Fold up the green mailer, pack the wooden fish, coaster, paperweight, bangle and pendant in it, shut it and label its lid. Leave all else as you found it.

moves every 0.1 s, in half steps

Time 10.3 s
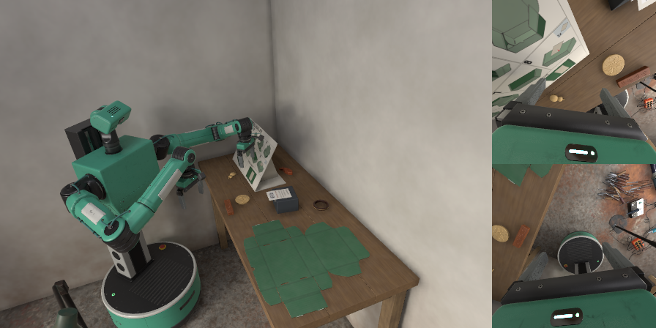C530 R418698524500600500451500413110e368679456 L475713628500600500452500412110e430697698

R498498498 L498498498
R498496498 L498496498
R498492500e500494502 L498490500e502494498
R496486501e500488502 L498484500e502488498
R496478499e500482500 L496478501e502482498
R498472498e500476500 L496472499e502476498
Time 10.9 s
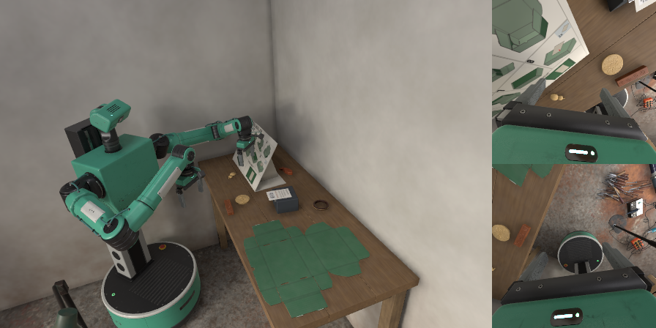C530 R418695524500600500451500413110e368676456 L476710628500600500452500412110e430694698

R498466498e500470502 L498464498e502468498
R496462501e502466502 L498460498e503466495
R496456501e502460502 L498456498e503464495
R498450498e502454502 L498450500e503460495
R498448498e500452502 L496446501e505458493
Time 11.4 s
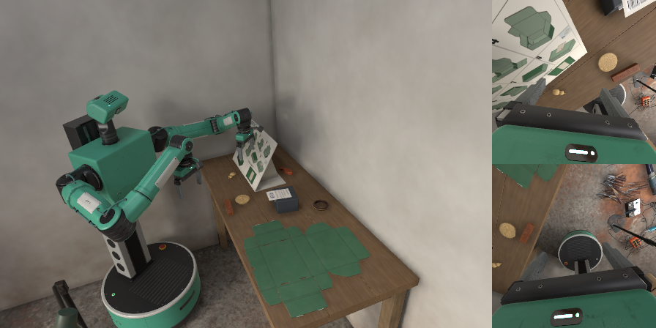C530 R418684524500600500451500413110e368665456 L476699628500600500452500412110e430684698

R496452501e502456502 L496450499e503458495
R496456501e502460502 L498454498e504458497
R498460498e500464502 L498460498e503464495
R498462498e500464500 L496462501e501466496
R498460498e500462500 L496458501e502462498
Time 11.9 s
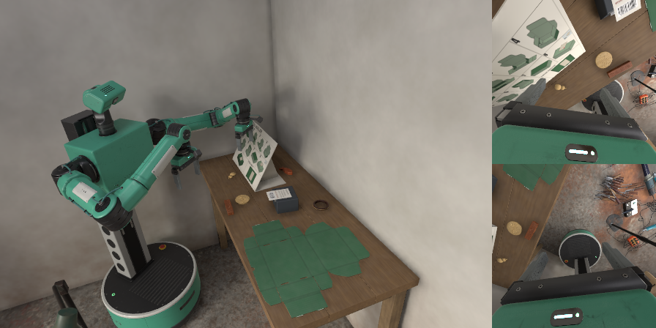C530 R418672524500600500451500413110e368653456 L476687628500600500452500412110e430672698

R496460501e500464502 L498458498e502462498
R496458501e502462502 L498458498e503462495
R498456498e500458500 L498456498e502460498
R498454498e500458500 L496454501e502460498
R496458499e500462502 L496456501e502462498
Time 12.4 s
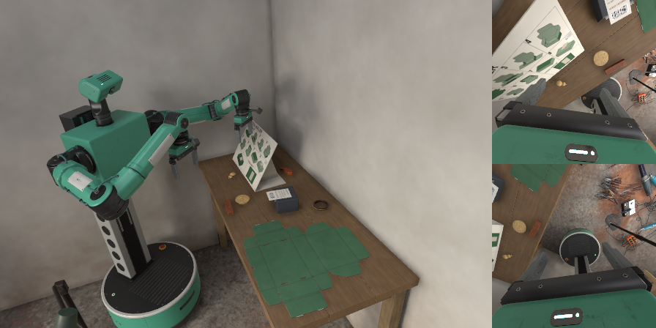C530 R419660524500600500451500413110e368641456 L476675628500600500452500412110e430660698

R496460501e500464502 L496460499e503464495
R496464499e500466500 L498464498e501466496
R498460498e500462500 L498460498e501462496
R498456498e502458502 L496454499e504458497
R496462501e502466502 L496462499e502466498
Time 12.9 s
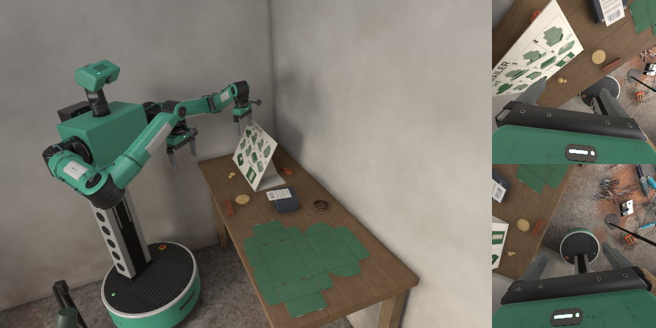C530 R419649524500600500451500413110e368630456 L476664628500600500452500412110e430649698

R496462501e502466502 L498460500e501466496
R498456498e500458500 L498454500e503460495
R496456499e500458500 L496456499e503462495
R496456499e500460502 L496456499e503462495
R496458499e502462502 L496456499e503462495
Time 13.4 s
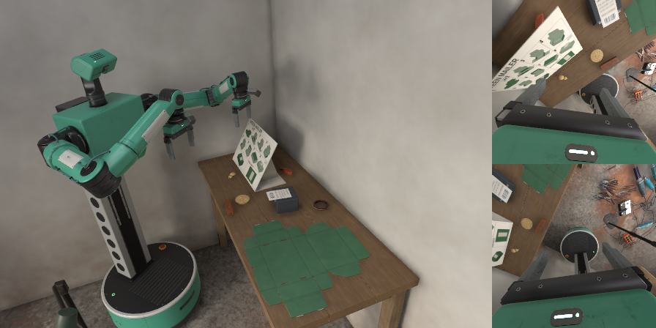C530 R418638524500600500451500413110e368619456 L476653628500600500452500412110e430638698

R496458501e502460502 L498456500e503460495
R496456501e502458502 L498456498e504458497
R498462498e500464502 L496462499e502464498
R498462498e502466502 L496460501e503468495
R496462499e502466502 L498460498e503466495
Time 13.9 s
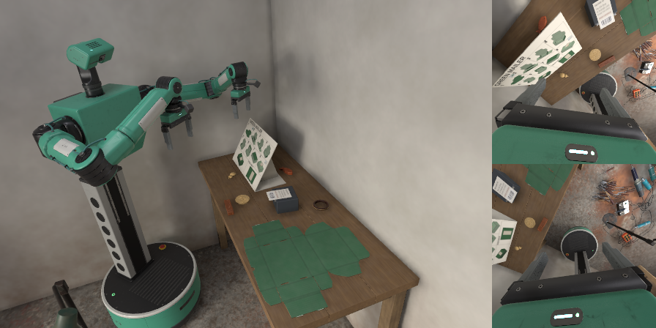C530 R419627524500600500451500413110e368608456 L476642628500600500452500412110e430627698

R496460499e500464500 L496460499e503464495
R496460499e500462500 L496460499e503464495
R496460499e500462502 L496460501e503464495
R496464501e502468502 L496464501e502466498
R498464500e502466502 L496462499e503466495
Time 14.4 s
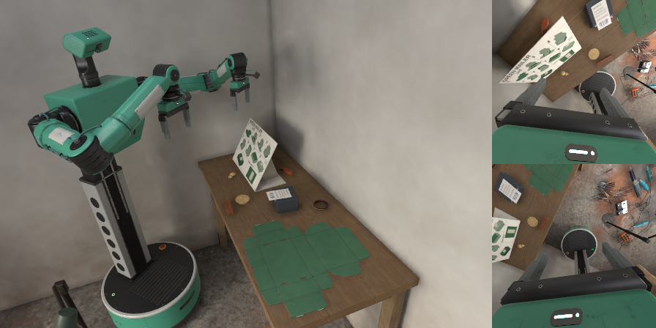C530 R418617524500600500451500413110e368598456 L476631628500600500452500412110e430617698

R498460498e500462502 L498458498e503464495
R496460499e500464500 L498458498e503464495
R496458499e500462502 L496458499e503462495
R496460499e500464502 L496460499e503464495
R496464499e500466500 L496462501e501466496
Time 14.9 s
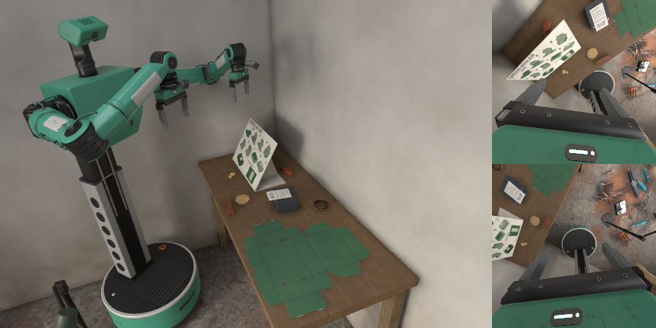C530 R418606524500600500451500413110e368587456 L476621628500600500452500412110e430606698

R496468499e500466500 L496466499e500464498
R496472499e500470500 L496472499e500466500
R496478499e500480502 L496478499e502478498
R496486499e502488502 L498484498e503492495
R498492500 L498490498e503498495
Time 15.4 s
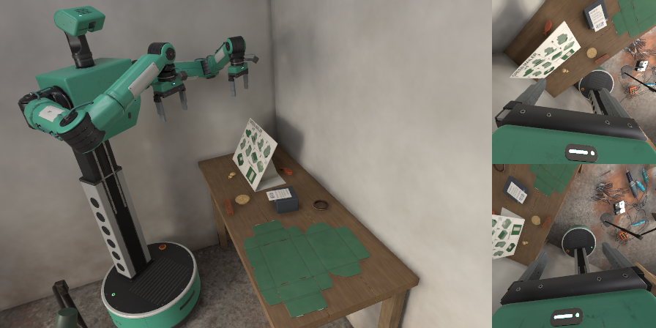C530 R418600524500600500451500413110e367580455 L476614628500600500452500412110e429598699

hold
hold
R496496499
hold
hold
L496502499
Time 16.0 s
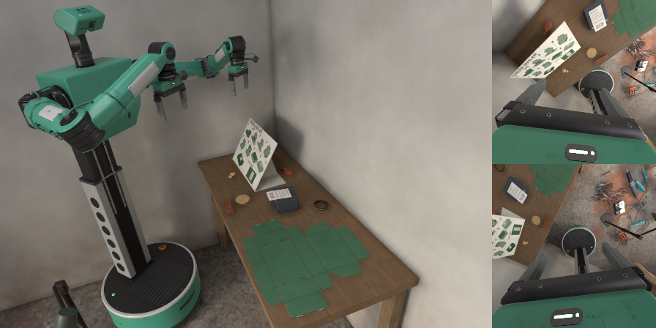C530 R418600524500600500451500413110e368580456 L476614628500600500452500412110e429598699

L497520492502502500500
L497546480506504499500
L495576468510506498500
L489604459511510496500
L478628455511514496500
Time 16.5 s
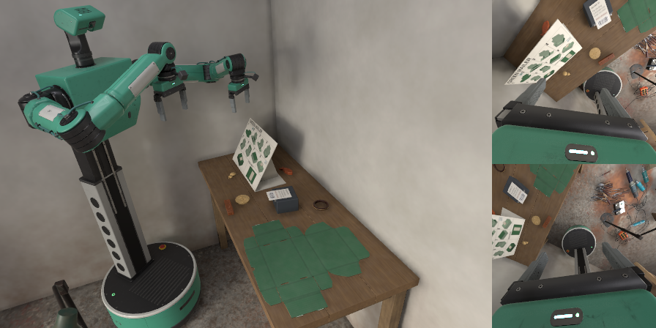C530 R419600524500600500451500413110e368580456 L475635620502600508447507416110e431604695

L461648450511518496500
L442662445511524496500e497576470
L421668442508528497500e488586467
L401668442503530495500e479588471
L381660443498534498500e469586475
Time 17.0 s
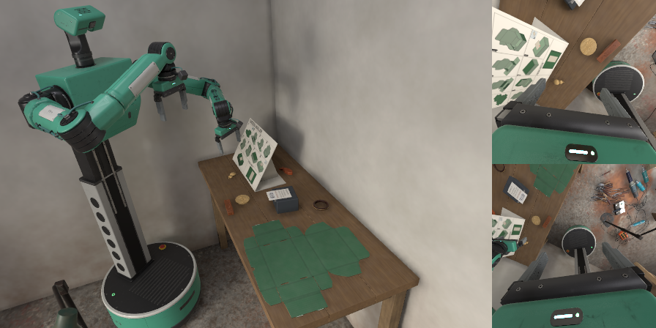C530 R419600524500600500451500413110e368580456 L454682605508599514428515433110e428625688

L361646445492534501500e462584478
L349626447488534502500e454580481
L343602450486532502500e451574484
L348580455485528505500e449566486
L359558461483524507500e452554492
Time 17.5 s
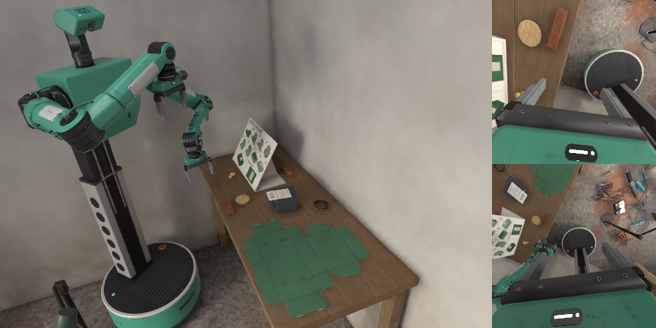C530 R418599524500600500451500413110e368580456 L414713591507600500410507456110e415646683

L379540466483520507500e457542495
L404524474487514504500
L432512483490510504500
L464506492494506503500
L487502498
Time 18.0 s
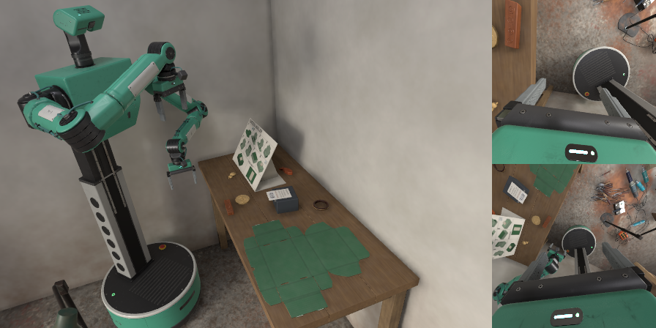C530 R418599524500600500451500413110e368580456 L395718586503599490406500466110e407654682

hold
hold
hold
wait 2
L496496499
hold
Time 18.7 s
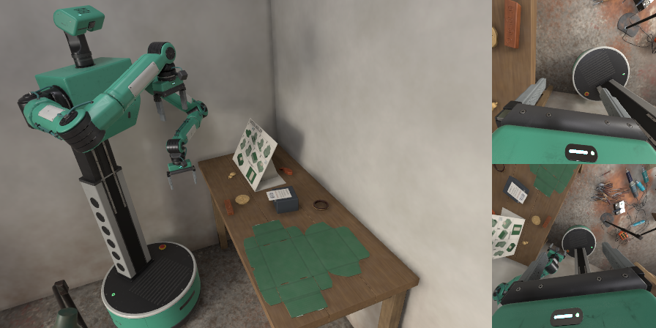C530 R418599524500600500451500413110e368580456 L395718586503599490406499466110e407654682

hold
hold
B502500500
B507500499
B513501498
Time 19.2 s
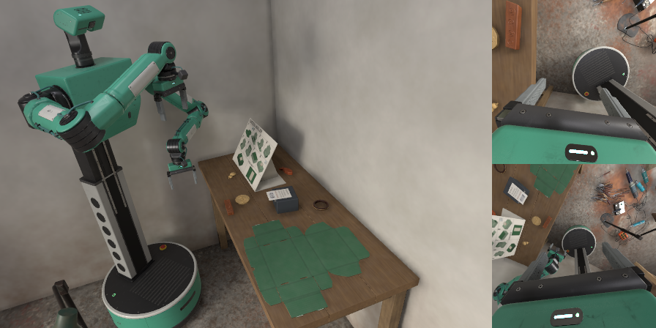C530 R419599523500600500451500413110e369580455 L396718585503599490406500466110e408654682

B520501498
B526501497
B532501496
B537501496
B541501495
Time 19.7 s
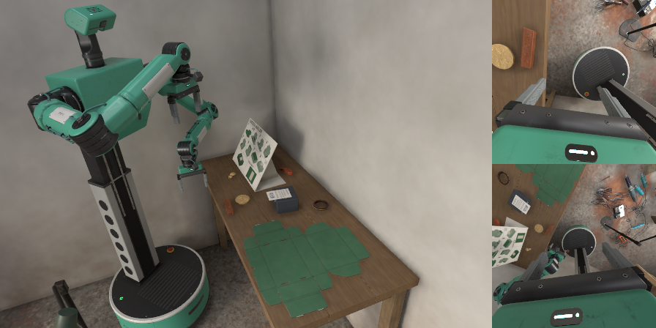C530 R435600513500600500450500414110e381580447 L411718576503599490406499467110e423654673

L496498501 B545501495
B550502494
B553502494
B555501494
B557501493
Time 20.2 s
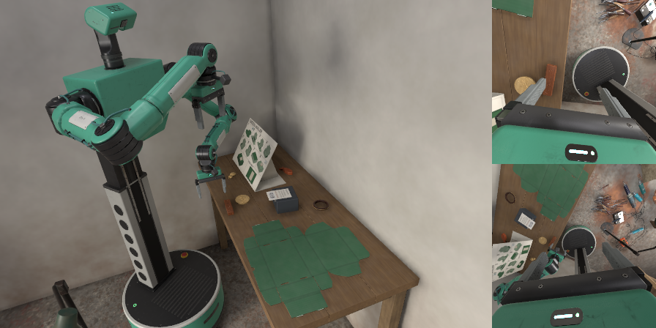C530 R459600497500600500448500415110e403580433 L437718560503599490405499469110e450654658

B558502493
B559502493
B558502493
B557502493
B556502494
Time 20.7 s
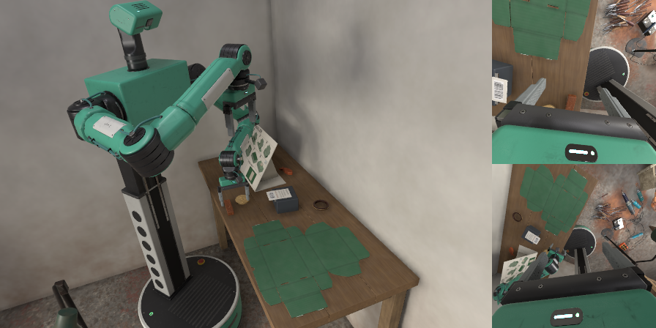C530 R485600478500600500445500416110e427580415 L465718541502599490404499472110e480654639

B553501494
B550501494
B546501494
B542502495
B538502496
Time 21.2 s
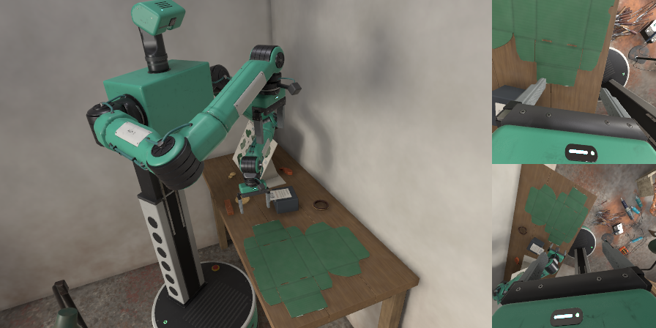C530 R505600462500600500444500417110e447580400 L487718526502599490403499474110e505654622

B533501496
B527500497
B520501498
B514501498
B508500499
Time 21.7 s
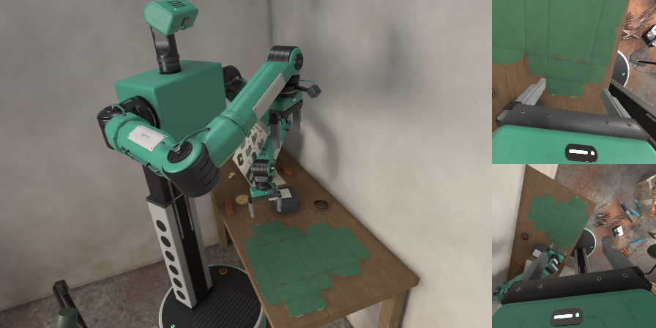C530 R515600454500600500443500418110e457580392 L497718519502599490403499475110e518654614

hold
hold
hold
hold
hold
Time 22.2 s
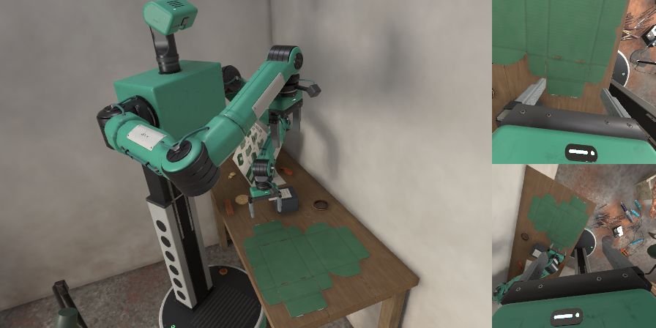C530 R515599455500600500443500418110e458580392 L497718519502599490403500475110e518654613

E497505
E487526
L496498501 E472553
E462572
E463570
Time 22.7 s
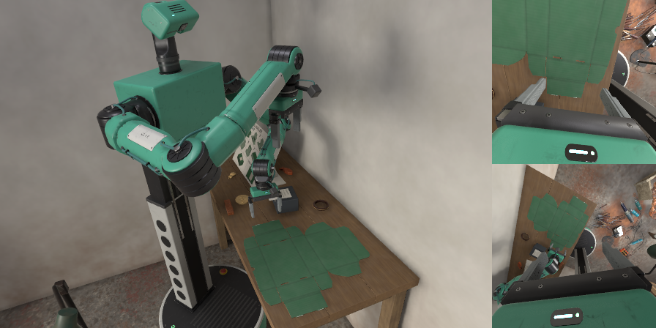C530 R515599455500600500443500418110e458580392 L497718519502599490403499475110e518654614

E475548
hold
hold
hold
hold
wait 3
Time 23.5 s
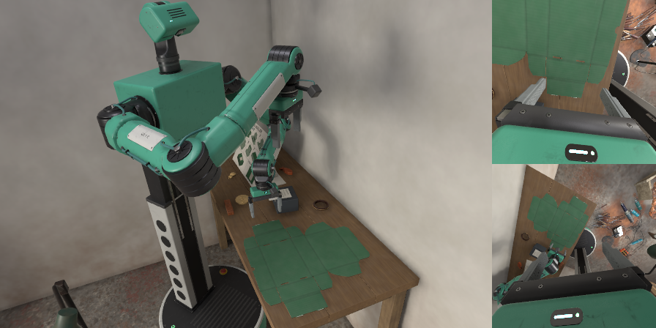C530 R515599454500600500443500418110e458580392 L497718519502599490403499475110e518654614

R496500502502500499500
R495502507505500502500
R494508514511498504500e496508495
R493514521517498503500e496514495
R490516529522498505500e495520494
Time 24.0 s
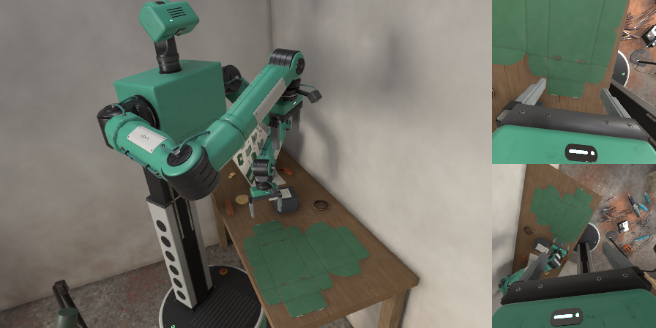C530 R514602458497599510444507418110e457582391 L497718519502599490403499475110e518654613

R489518537529496506500e492520493
R488518544534498506500e489526490
R487514551540500510500e489530492
R486510558547502511500e487534491
R485504561552504511500e485544492
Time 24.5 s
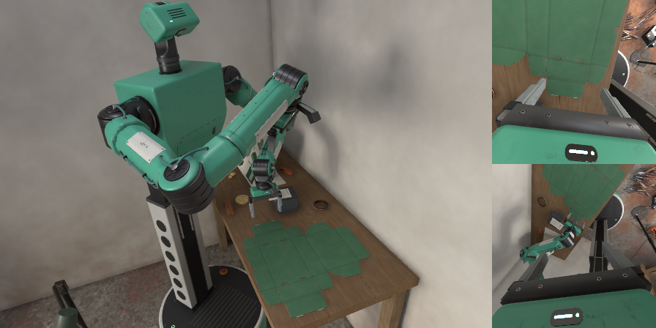C530 R512606473490588546442532425110e454589389 L497718519502599490403499475110e519654614

R487496560555508513500e482548491
R491484560561512515500e476542487
R496476557564516518500e475550490
R506466548566522522500e473552491
R517458536569528524500e469556491
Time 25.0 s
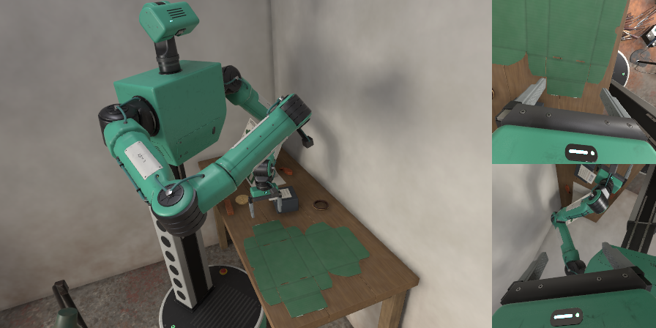C530 R511602487488551585428555458110e448601386 L497718519502599490403499475110e518654614

R531454518569534529500e465558492
R545456501569540533500e463556493
R559466480569546538500e459556493
R573482458566550544500e456560497
R584504435561554548500e455560499
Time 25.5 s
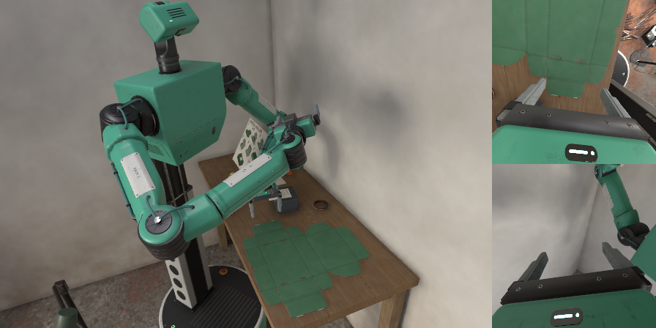C530 R529593482527486595408527530110e437616384 L497718519502599490403499475110e518654614

R591532416557558555500e451558499
R588568402553558563500e449554500
R579606396549558570500e448552503
R562644393543558575500e444552505
R536678394537554582500
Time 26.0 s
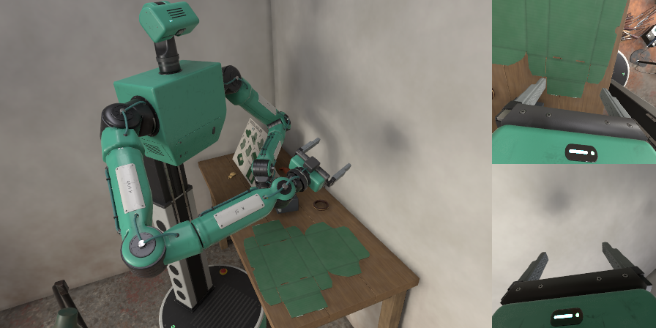C530 R549616457578483560439459568110e423630384 L497718519502599490403499475110e518654614

R505704404533550586500e443544505
R473726422531544592500e445544511
R468732456544538592500e468558531
R497704499564534578500e506580564
R525670530568534563500e535590587
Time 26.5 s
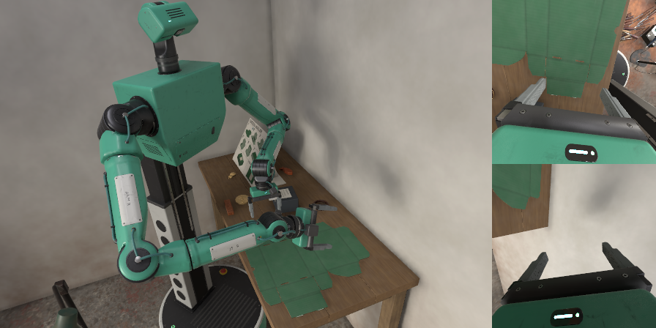C530 R548680442586541531527412540110e414646391 L496718518502599490403500475110e518654614

R518650533545530561500e540572583
R495624518512520558500e535542559
R475598503495510554500e531522541
R462582496488506550500e528514531
R458570496489504547500e527512529
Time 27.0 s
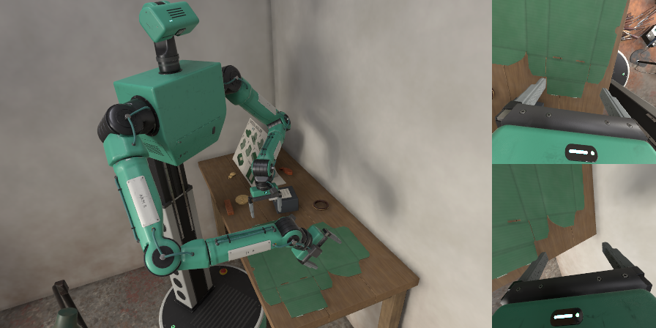C530 R544711445559577523573436526110e422658407 L497718519502599490403500475110e518654613

R457562498491504546500e527512529
R453554500490504545500e526510527
R452542501490504540500e524508526
R453532503493502537500e521506525
R454528502494502534500e522506523
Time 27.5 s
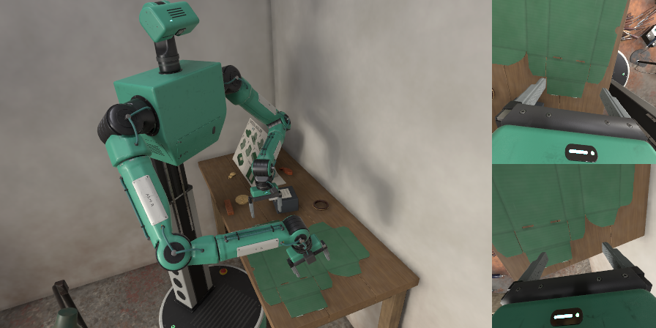C530 R531723445526596515592471527110e427661414 L497718519502599490403499475110e518654613

R457522503493502532500e521506521
R461516503494502529500e518504520
R467510505496500524500e515502517
R470506503498500519500e511502514
R475504503499500516500e511502513
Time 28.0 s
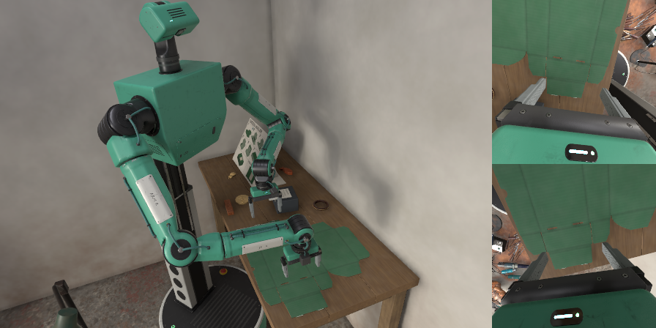C530 R522727446502599511596495527110e431662419 L497718519502599490403499475110e518654613

R480502501497500512500e509502509
R487500500497500508500
hold
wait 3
R496498500
hold
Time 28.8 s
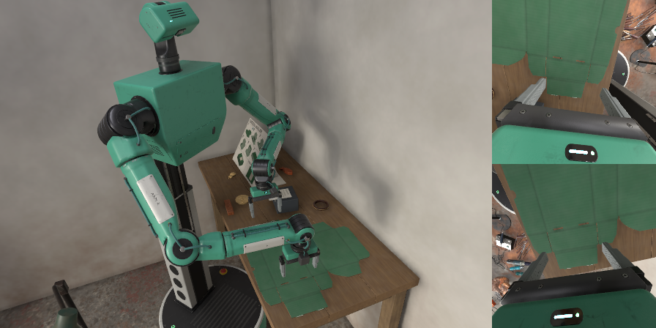C530 R520728446497599510596500527110e432663420 L497718519502599490403499475110e518654613

hold
R497498499
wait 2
L511536495500498500500
L522568491
L517550494499498498500
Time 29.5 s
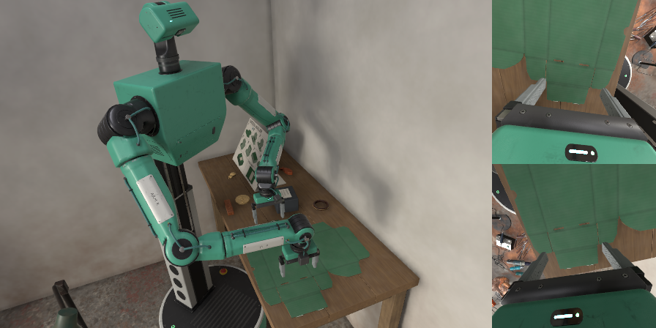C530 R520728446497599510596500527110e432663420 L500727518502600490403499474110e518655612

hold
hold
hold
R496540500 L502538504
R494582501 L505580506500498500500
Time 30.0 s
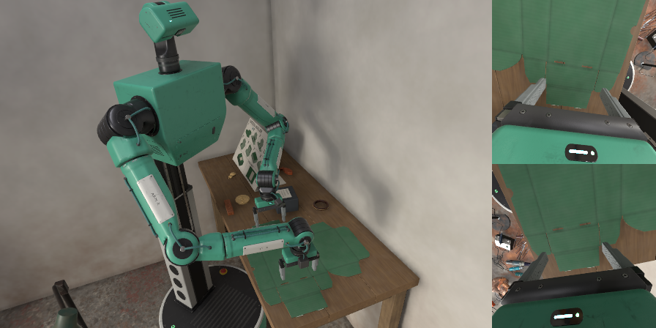C530 R519734446497599510596500527110e432663421 L501734518503599490404500473110e516656612

R494596501 L506592508
R494588501 L505584506
R494562501 L500558504
R497532499 L498530501
R497518499 L498520501
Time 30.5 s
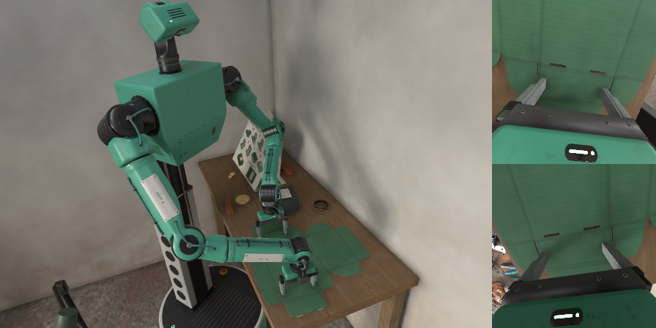C530 R519752446497599510596500527110e434666428 L502751519503599490404500473110e512661610

R498516501 L498518501
R497512499500500500500 L497510499
hold
hold
R494508496502506499500 L509508500501506502500
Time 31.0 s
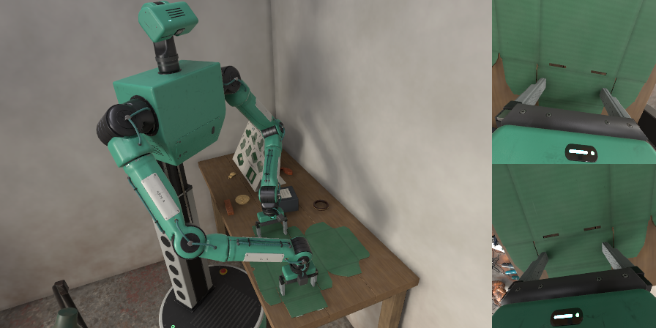C530 R519752446497599510596501526110e435666429 L502752519503599490404500473110e511661609

R488506494502512499500 L522508500501512502500
R483506493502518499500 L535508499498518501500e530484492
R480506492502522499500 L543508497498522501500
R479506493502524499500 L548508495498524501500
R477506493501526497500 L551508495498526501500
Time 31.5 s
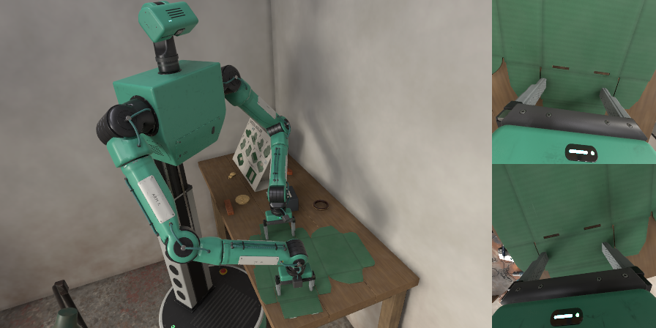C530 R515752444498599510600501508110e430667427 L512752519502600490400501491110e518658608

R475506494502528499500 L553508495498528501500
R476506496502526499500 L554508492498526501500
R478506500502524499500 L551508491500524500500
R480506501502524499500 L547508491500522500500
R483506502500520500500 L540508492498520501500
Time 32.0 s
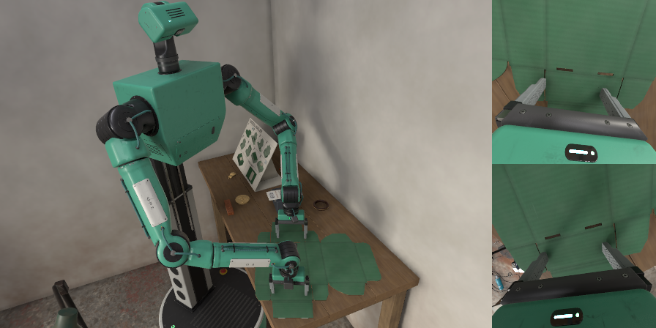C530 R510752443501599510599501486110e423670426 L524752517499600490401500513109e525653604

R485506501499516498500 L531508492498516501500
L515508495500510500500
R493498503502504499500 L505502497
R492462506 L502470495
R487424515 L506434488
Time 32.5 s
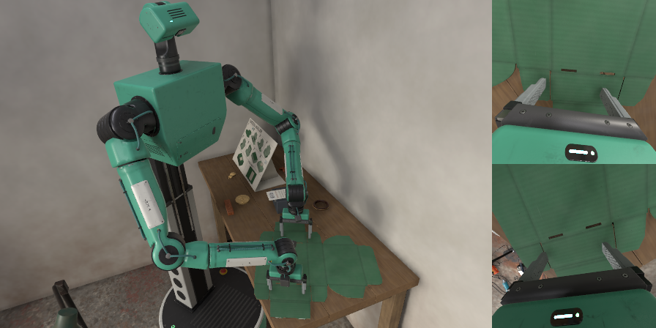C530 R509747444502599510598500480110e419671425 L528747515498600490402500519110e528651603

R470428543497500499500 L512426465
R450454571494498501500 L520440444
R443472585495498503500 L527456427500498500500
R443478585496498502500 L533468420
R442482588496498502500 L534472419500498500500e521502428
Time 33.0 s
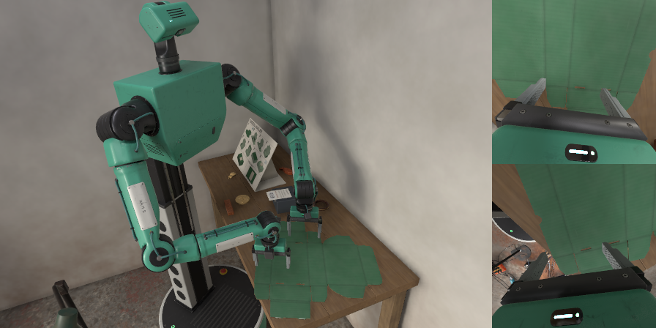C530 R495736464501600506598500482110e410674427 L536734498498599490402500518110e533650593

R441482586495498503500 L533470420
R442482588 L533468420500498500500
R442482588496500502500 L530472428500498500500
R442482588495498503500 L516482455
R448482581495498503500 L505492487
